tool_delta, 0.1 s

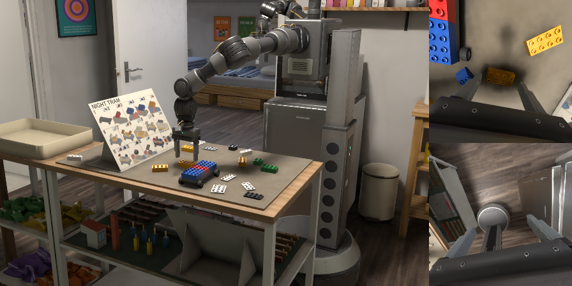R 273 286 2540, 0 100 0, 49 0 87, 110. L -113 582 1714, 0 100 0, -86 0 51, 79. Base. Camera 637, 0 29 96, 100 0 0

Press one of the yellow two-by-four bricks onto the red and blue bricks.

R500500500 L499500503 B500500500
